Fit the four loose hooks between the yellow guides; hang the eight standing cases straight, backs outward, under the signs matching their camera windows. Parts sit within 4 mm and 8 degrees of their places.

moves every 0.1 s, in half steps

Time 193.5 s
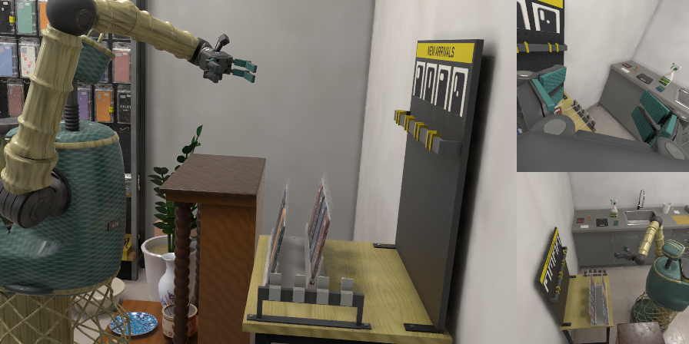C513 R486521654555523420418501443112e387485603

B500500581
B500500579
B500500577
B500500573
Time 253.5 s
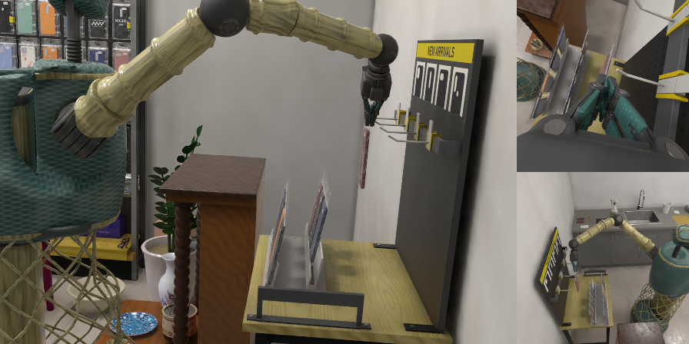C513 R587549671503587550600501492002e480481587

hold
R508500500
R518502499
R524508501e516518507
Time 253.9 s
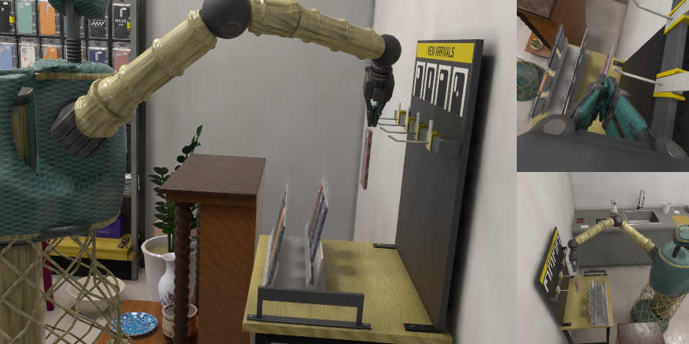C513 R590550671503587550600501492002e481482588

R528512500500500498500e521520509
R532516498e523522513
R534514498
R542510498
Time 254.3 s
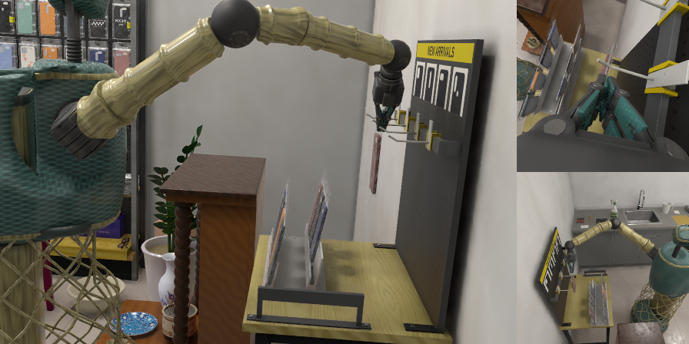C513 R597553670504587550600500492002e486487591

R550504497
R548504497
R540502500
R528500500
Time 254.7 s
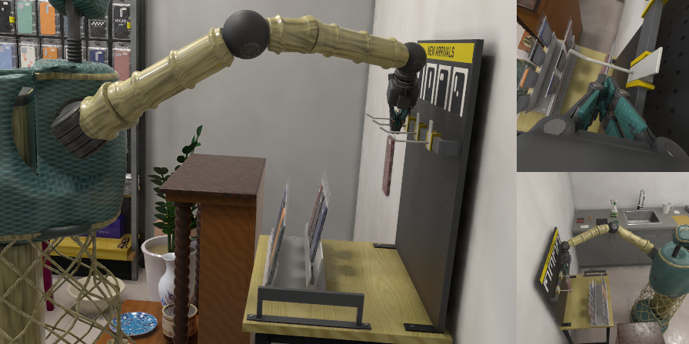C513 R608554670504587550600500492002e492493598

R516500499
R508500500
hold
hold
R500500500
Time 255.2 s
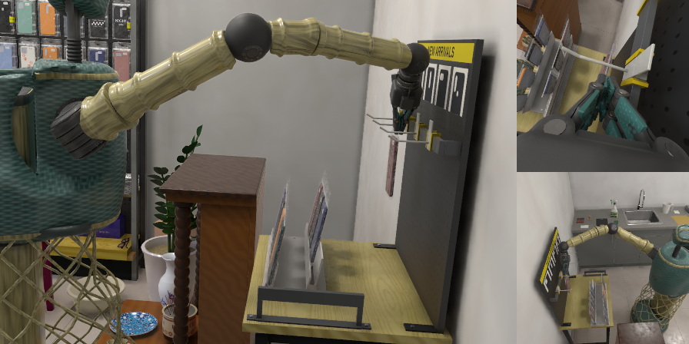C513 R609554670504587550600500492002e494495600

hold
hold
R500500500500500500510
R500500500500500500503
R500494498
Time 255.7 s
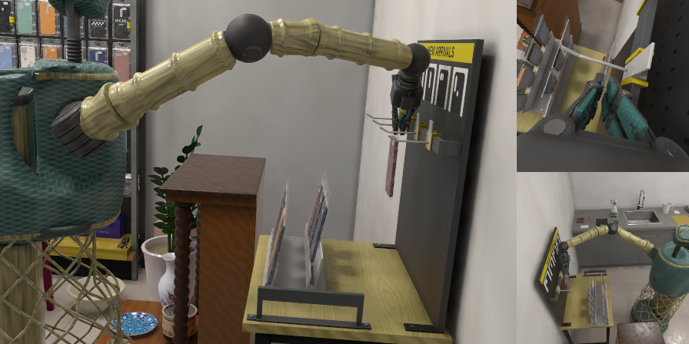C513 R609554669504586550600500492008e494495600

R498484494
R493466484
R487448473
R464454470e470470462
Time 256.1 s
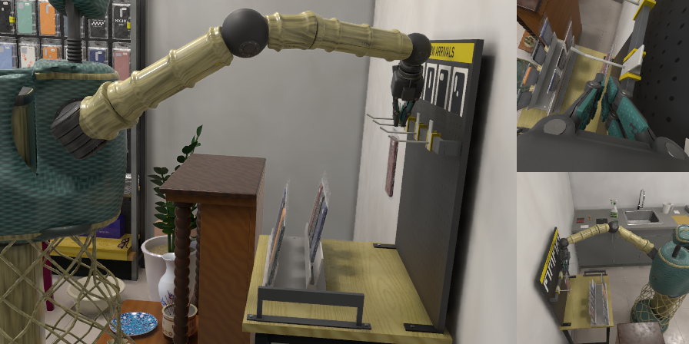C513 R608546665504587550600500492008e492493598

R429478478e450456435
R405504483e438452421
R401518485e438460423
R405534485498498502518e444474431
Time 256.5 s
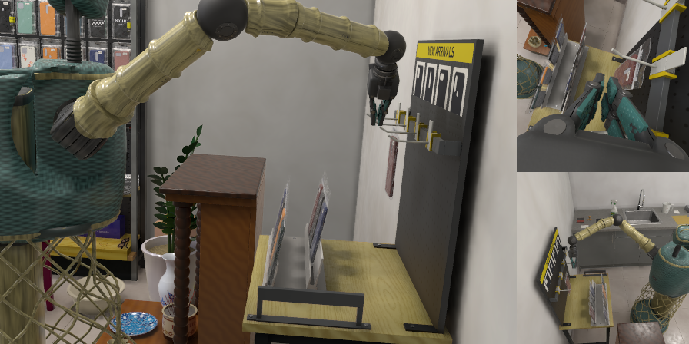C513 R588548661505586550600499492008e479483582

R411548485e450482435
R419558482500500502500e457490438
R425564480e463498444
R431568480e469506452
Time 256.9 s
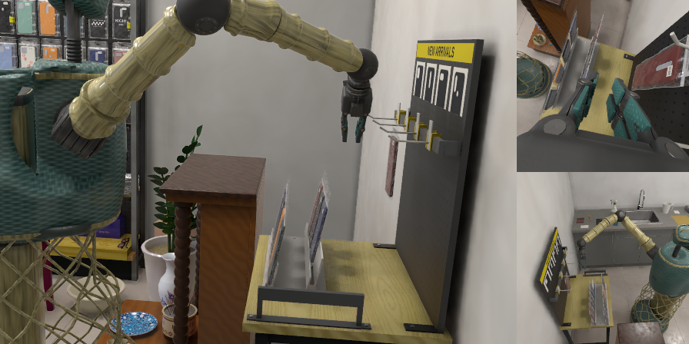C513 R572559657504587550600500492026e469481568

R439574481e478510457
R443582483e484514461
R449584483e490518466
R453584485e494518472
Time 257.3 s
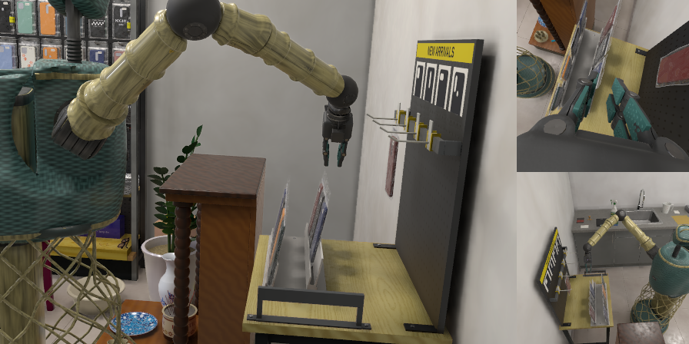C513 R558580653504587550600500492026e465484560

R457578488e499518478
R466562494e501514486
R478538499e502508494
R488520501e502504498
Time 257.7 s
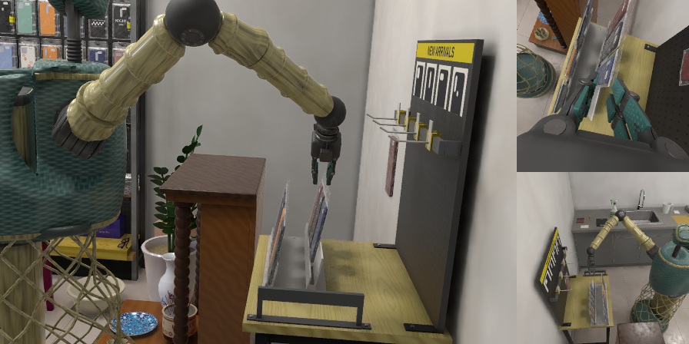C513 R552591651504587550600500492026e465487556

hold
R498500502
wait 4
R500498502
hold
R500498502
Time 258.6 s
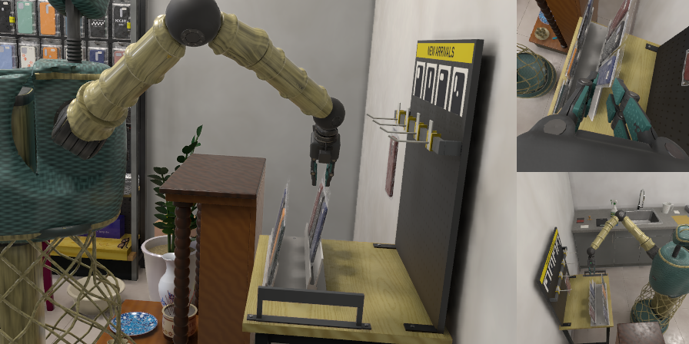C513 R551592651503587550600501492026e465487556

hold
hold
R508508506500500504500
R519520509501500510500
R535538516501500518500
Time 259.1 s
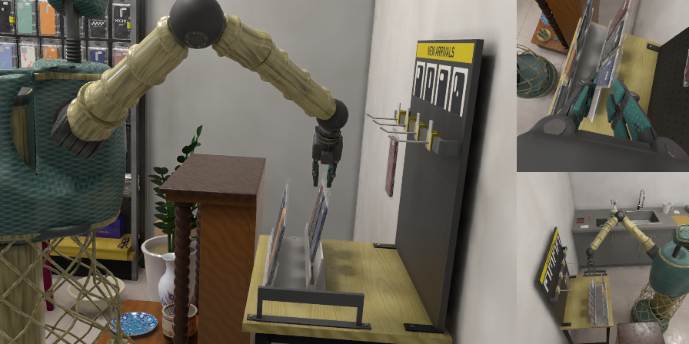C513 R553593652502587550600503492026e468489558

R545552524501500522500
R535556526501500518500e562550537
R515550527503500512500
R501538522
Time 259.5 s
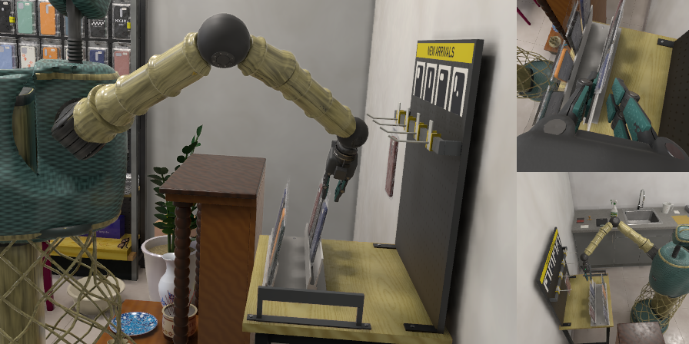C513 R561604657489586550598517492026e481498566

R495524516
R497512510
hold
hold
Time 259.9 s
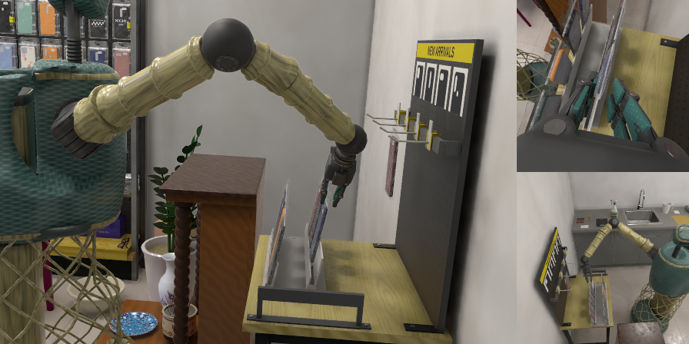C513 R560609660488585551598518492026e483500568

R498498500500500500474
hold
hold
hold
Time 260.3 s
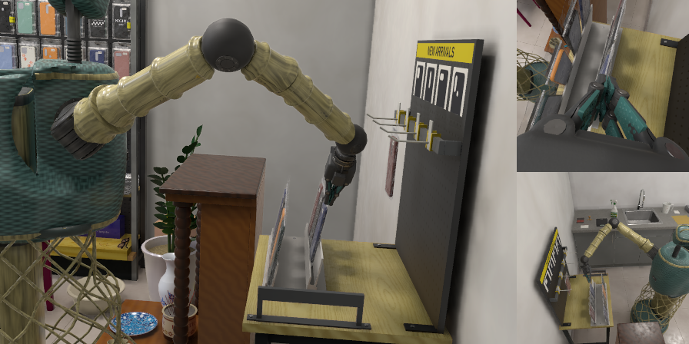C513 R560609660488585551598518492001e483500568

hold
hold
R500498502
R502488502
R504474502
